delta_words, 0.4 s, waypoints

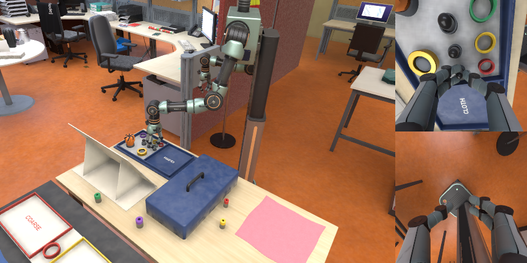R 89 844 1843, 4 100 3, 75 -5 66, 29, tips 0 -23 146, 12 23 147, -12 23 147. L -204 931 1258, -2 100 -7, 79 6 62, 2, tips 0 11 146, 12 -8 147, -12 -8 147. Base. Camera 966, 2 55 84, 100 -4 0

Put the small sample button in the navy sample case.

R right 0 tipaway 0 open 1t500499500i500501500m500501500 L down 2 close 2t500497499i500503499m500504499 B500500500
